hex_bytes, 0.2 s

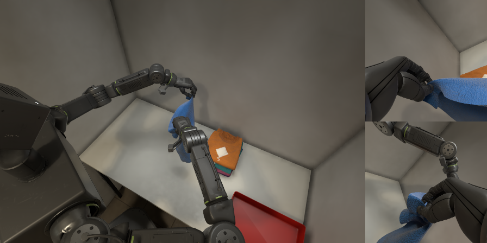R -29 666 489, -12 93 35, -30 -37 88, 2, tips 18 35 103, 19 50 106, 3 48 105, -11 43 102, -23 44 92. L 35 666 694, 36 93 1, -93 36 -3, 0, tips 15 -37 102, 18 -50 106, 3 -47 105, -10 -43 102, -23 -45 92. Base. Camera 1069, -1 78 62, 100 1 0

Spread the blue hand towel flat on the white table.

90279C7D3806861706FEB8008008008008008008008008008008008008008008008957C481F8118658C7FE3800800800800800800800800800800800800800800800800800800
